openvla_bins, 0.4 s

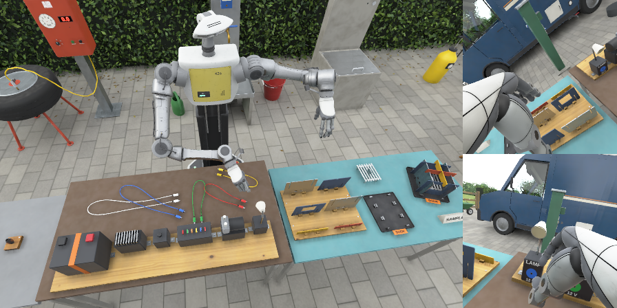R 92 185 1304, 52 71 47, 11 50 -86, 11, tips 17 31 122, 18 70 123, 7 47 81, -11 43 71. L 435 -139 1214, -1 61 79, -13 -79 61, 104, tips 9 10 133, 25 -112 135, 6 -113 135, -11 -113 131. Base. Camera 2114, 1 -61 -79

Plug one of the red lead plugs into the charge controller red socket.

99 148 173 185 186 172 28 128 128 128 128 128 128 128 128 128 128 128 128 128 128 128 128 128 128 255 128 128 128 128 128 128 128 128 128 128 128 128 128 128 128
